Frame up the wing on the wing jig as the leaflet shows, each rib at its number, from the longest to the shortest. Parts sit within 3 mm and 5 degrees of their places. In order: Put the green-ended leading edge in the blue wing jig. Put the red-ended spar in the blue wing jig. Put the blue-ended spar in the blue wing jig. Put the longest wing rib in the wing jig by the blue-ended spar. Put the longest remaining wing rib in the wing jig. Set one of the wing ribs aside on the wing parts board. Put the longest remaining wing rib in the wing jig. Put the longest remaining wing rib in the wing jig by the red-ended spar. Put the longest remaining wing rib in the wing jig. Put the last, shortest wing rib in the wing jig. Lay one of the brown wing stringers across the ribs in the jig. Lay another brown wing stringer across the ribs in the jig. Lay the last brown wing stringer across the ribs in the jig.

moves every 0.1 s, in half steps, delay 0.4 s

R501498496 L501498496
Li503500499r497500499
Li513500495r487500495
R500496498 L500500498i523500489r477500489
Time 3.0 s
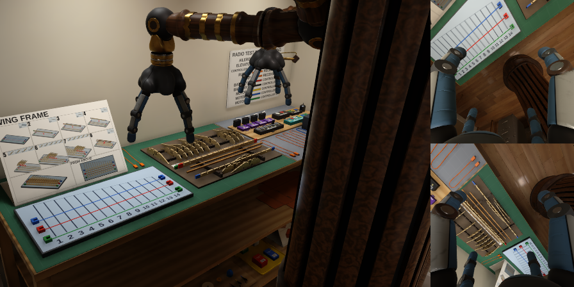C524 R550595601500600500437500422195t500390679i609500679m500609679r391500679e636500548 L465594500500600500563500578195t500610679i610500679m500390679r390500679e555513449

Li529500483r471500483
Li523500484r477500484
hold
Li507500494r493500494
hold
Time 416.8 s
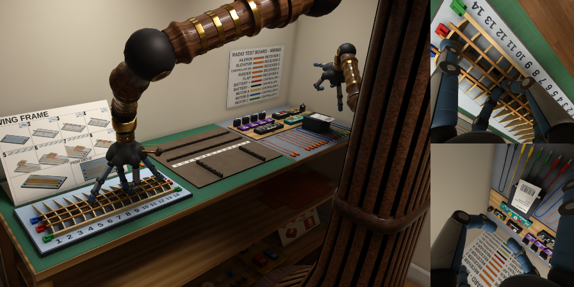C524 R648616723499577564406522472037t500471663i646500657m500528663r354500658e651610585 L433662527502600498566497425007t500513677i628500671m500486678r368499668e467533449

L502488500r494500495
L502492500i505500496m500499500
Lt500501500i505500495r498500498
hold
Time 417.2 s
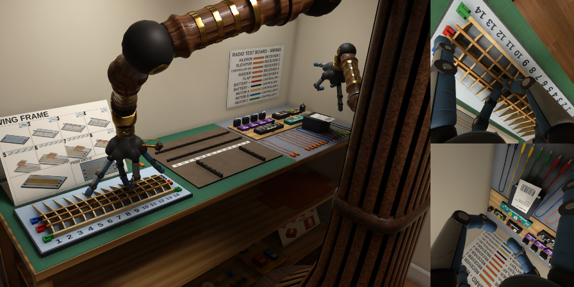C524 R649616723499577564406522472037t500471663i646500657m500528663r354500658e651610585 L433657527502600498566497425010t500515678i639500664m500485678r359500661e466530447

Li504500496
L504496499t500503500i503500497m500497500
L506486499t500509500i503500497m500491500
L507474494t500514500m500486500
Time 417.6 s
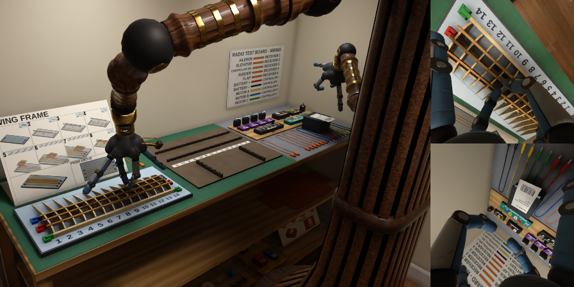C524 R649616723499577564406522472037t500471663i646500657m500528663r354500658e651610585 L432657527502600498566497425012t500516679i642500662m500484678r355500658e466529447

L508456492t500517500i503500497m500483500
L512440489502500502500t500516500i506500494m500483501e503460475
L515428486t500510500e505450468
L515426486502500502500e507450468
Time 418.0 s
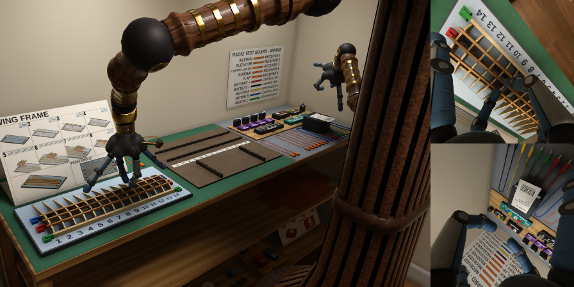C524 R649616723499577564406522472037t500471663i646500657m500528663r354500658e651610585 L433654526502600498566497425027t500524679i640500663m500477678r354500658e466527446

L514438489
L510456492
L507474496
L503486497
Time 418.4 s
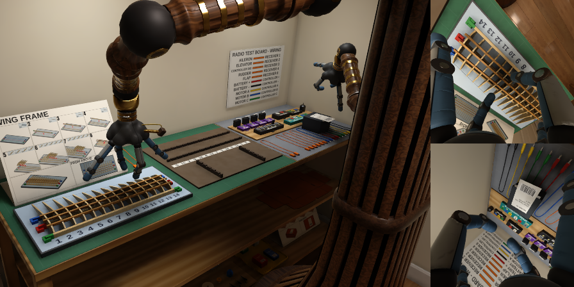C524 R649616723499577564406522472037t500471663i646500657m500528663r354500658e651610585 L435640523500600500566500425059t500539679i640500663m500461679r354500657e468517439

L504492499
hold
hold
hold
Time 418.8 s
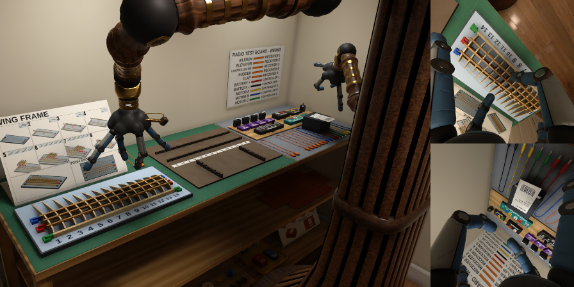C524 R649616723499577564406522472037t500471663i646500657m500528663r354500658e651610585 L437633522500600500566500425060t500540679i640500663m500460679r354500657e469513436

hold
hold
hold
hold
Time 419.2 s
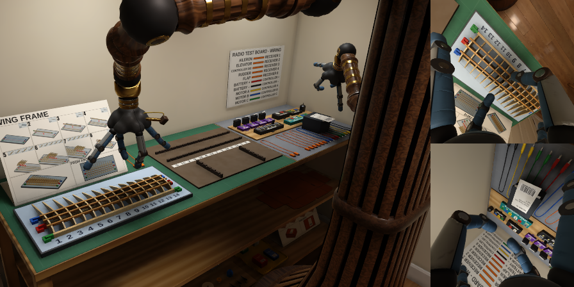C524 R649616723499577564406522472037t500471663i646500657m500528663r354500658e651610585 L437633522500600500566500425060t500540679i640500663m500460679r354500657e469513436

hold
hold
hold
hold
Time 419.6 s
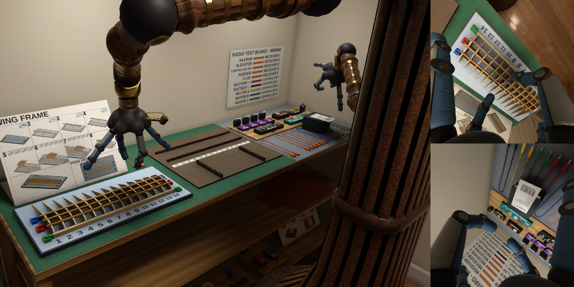C524 R649616723499577564406522472037t500471663i646500657m500528663r354500658e651610585 L437633522501600500566500425060t500540679i640500663m500460679r354500657e469513436

done
